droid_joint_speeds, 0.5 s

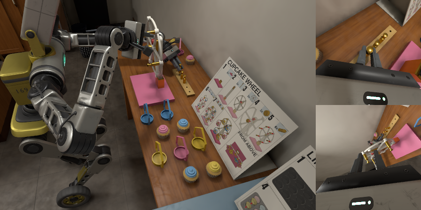R joints 108 69 -60 110 -75 68 -84, 447 -211 398, 68 58 -45, -28 -36 -89, 32. L joints 75 13 -59 42 -91 57 -40, 693 51 65, 41 -62 -67, -83 -56 0, 14. Torso joints 236. Base. Camera 274 -897 768, 21 69 -70, 96 -29 0

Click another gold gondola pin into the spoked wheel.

[0.00, 0.00, 0.00, 0.00, 0.00, 0.00, 0.00, 0.71, -0.16, 0.34, 0.03, 0.56, -0.07, -0.22, -0.07, 1.00, 0.000, 0.000, 0.000, 0.000]
